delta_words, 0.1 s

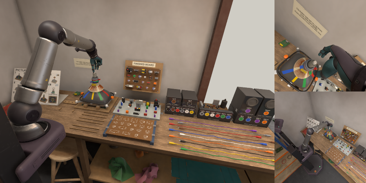R -325 391 1109, -3 100 -1, 6 1 100, 57, tips 15 11 124, 23 83 126, 7 83 125, -10 40 66, -22 39 60. Base. Camera 708, 1 46 89, 100 -3 0

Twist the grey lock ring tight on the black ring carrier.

R left 7 down 2 away 1 tipaway 1 ccw 16 tipright 1 open 1t500500500i500500500m500500500r500500500l500499500 B500500500
